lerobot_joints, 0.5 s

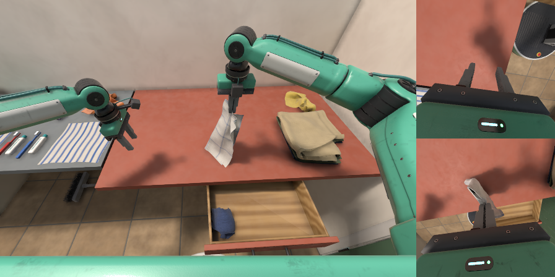R joints 89 26 -78 93 90 -102 65, 602 -84 1073, 0 0 -100, 2 -100 0, 2. L joints 93 61 -98 112 95 -76 -37, 536 284 974, 2 -18 -98, -100 -6 -1, 46. Torso joints 652. Base. Head 0 48. Camera 134 1 1441, 67 0 -75, 0 -100 0
{"right_j1.pos": 88.8, "right_j2.pos": 26.4, "right_j3.pos": -78.0, "right_j4.pos": 93.4, "right_j5.pos": 89.5, "right_j6.pos": -101.7, "right_j7.pos": 65.5, "right_grip.pos": 2, "left_j1.pos": 92.7, "left_j2.pos": 61.3, "left_j3.pos": -98.2, "left_j4.pos": 112.0, "left_j5.pos": 94.7, "left_j6.pos": -75.6, "left_j7.pos": -37.1, "left_grip.pos": 42, "t1.pos": 652.4, "forward.pos": 0.0, "left.pos": 0.0, "turn_left.pos": 0.0, "pan.pos": -0.1, "tilt.pos": 48.1}

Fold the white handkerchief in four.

{"right_j1.pos": 92.6, "right_j2.pos": 31.4, "right_j3.pos": -79.9, "right_j4.pos": 100.2, "right_j5.pos": 94.0, "right_j6.pos": -101.7, "right_j7.pos": 67.5, "right_grip.pos": 0, "left_j1.pos": 92.7, "left_j2.pos": 61.2, "left_j3.pos": -98.4, "left_j4.pos": 111.9, "left_j5.pos": 94.6, "left_j6.pos": -75.3, "left_j7.pos": -37.1, "left_grip.pos": 42, "t1.pos": 655.3, "forward.pos": 0.0, "left.pos": 0.0, "turn_left.pos": 0.0, "pan.pos": -0.2, "tilt.pos": 48.1}
